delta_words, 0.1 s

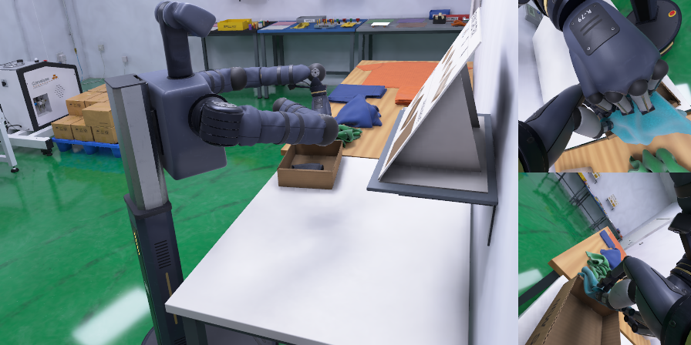R 113 643 1746, 32 90 29, 19 -35 92, 4, tips 14 33 125, 22 51 126, 4 52 126, -13 47 121, -28 49 109. L 198 643 1723, 25 92 30, 19 -35 92, 5, tips 14 -30 125, 21 -49 125, 4 -51 125, -13 -47 122, -28 -49 109. Base. Camera 1575, -3 42 91, 100 8 0

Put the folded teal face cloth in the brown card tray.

R left 3 down 8 near 10 tipleft 1 close 4t502516495i498492496m500495497r500500500l500500500 L left 3 down 8 near 11 tipnear 1 tipleft 1 close 5t503483495i499507497m500504498r500500500l500500500 B500500500
